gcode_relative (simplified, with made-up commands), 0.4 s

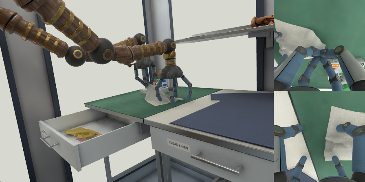R 843 -146 835, -1 -6 -100, 83 56 -4, 136, tips 0 -78 179, 78 0 179, 0 78 179, -78 0 179. L 855 80 898, 5 -6 -100, -64 76 -8, 4, tips 0 13 174, 11 4 174, -2 -10 174, -11 0 174. Base. Camera 1 -883 1083, 61 77 -17, 77 -63 -11

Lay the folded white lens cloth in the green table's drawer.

T1 G91 G1 X-0.4 Y0.2 Z-11.5 A0.0 B0.0 C0.0 S139.0
T2 G91 G1 X0.0 Y0.0 Z0.0 A0.0 B0.0 C0.0 S0.0
